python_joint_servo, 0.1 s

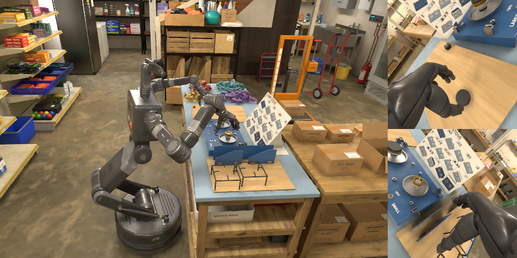R joints 115 85 -70 111 -85 91 -162, 391 -401 242, 0 0 -100, 99 17 0, 96, tips 15 -12 123, 21 106 124, 4 106 125, -13 107 122, -28 104 102. L joints 82 59 -65 95 90 -67 -10, 541 270 75, 0 0 -100, -74 67 0, 59, tips 15 -10 124, 23 -84 125, 6 -84 125, -10 -40 66, -22 -39 60. Torso joints 237. Base. Camera -227 -1550 962, 31 82 -49, 94 -33 3
right.servo_j([2.009, 1.490, -1.219, 1.946, -1.478, 1.588, -2.820])
right.gripper.move(0.096)
right.move_thumb(0.015, -0.012, 0.123)
right.move_index(0.021, 0.106, 0.124)
right.move_middle(0.004, 0.106, 0.125)
right.move_ring(-0.013, 0.107, 0.122)
right.move_little(-0.028, 0.104, 0.102)
left.servo_j([1.430, 1.038, -1.134, 1.653, 1.577, -1.173, -0.169])
left.gripper.move(0.059)
left.move_thumb(0.015, -0.010, 0.124)
left.move_index(0.023, -0.084, 0.125)
left.move_middle(0.006, -0.084, 0.125)
left.move_ring(-0.010, -0.040, 0.066)
left.move_little(-0.022, -0.039, 0.060)
torso.move(0.237)
base.move(0.000, 0.000, 0.000)

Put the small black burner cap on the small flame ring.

left.servo_j([1.399, 1.053, -1.131, 1.638, 1.596, -1.154, -0.231])
left.move_thumb(0.015, -0.009, 0.124)
left.move_little(-0.021, -0.039, 0.060)
